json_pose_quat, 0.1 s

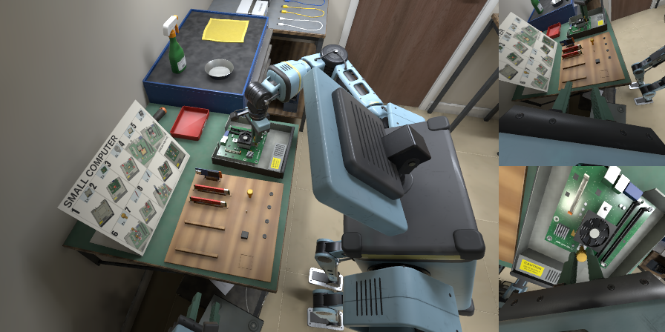R 483 -320 77, 1 0 -100, 62 -78 1, 19. L 477 319 246, 15 -80 -58, -87 17 -46, 36. Base. Camera 366 412 911, 11 -57 -81, -98 -20 0
{"right": {"position": [0.483, -0.320, 0.077], "rotation": [0.002, 0.944, 0.329, 0.005], "gripper": 0.019}, "left": {"position": [0.477, 0.319, 0.246], "rotation": [0.173, 0.487, -0.745, 0.422], "gripper": 0.036}, "base": [0.000, 0.000, 0.000]}

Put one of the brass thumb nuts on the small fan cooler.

{"right": {"position": [0.482, -0.320, 0.076], "rotation": [-0.001, 0.997, 0.083, 0.005], "gripper": 0.000}, "left": {"position": [0.476, 0.319, 0.247]}}
